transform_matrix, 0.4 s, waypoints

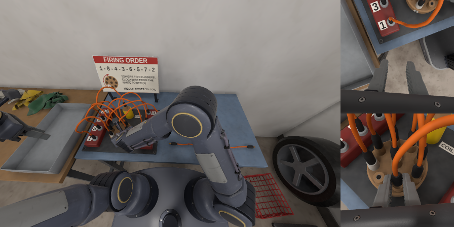R 331 289 124, 51 49 -71, 71 -71 1, 16. L 218 499 311, 18 -9 -98, -43 -90 0, 28. Base. Head 3 53. Camera 45 6 701, 60 3 -80, 5 -100 0
right matrix: 0.496 0.705 0.506 0.331 0.505 -0.709 0.492 0.289 0.706 0.011 -0.708 0.124; gripper: 0.016
left matrix: 0.883 -0.431 0.185 0.218 -0.421 -0.902 -0.092 0.499 0.206 0.003 -0.979 0.311; gripper: 0.028
base: 0.000 0.000 0.000
head: 0.049 0.921

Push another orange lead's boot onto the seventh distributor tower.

right matrix: 0.500 0.705 0.504 0.331 0.508 -0.710 0.488 0.289 0.701 0.013 -0.713 0.116; gripper: 0.000
left matrix: 0.883 -0.431 0.184 0.218 -0.421 -0.902 -0.092 0.499 0.206 0.004 -0.979 0.311
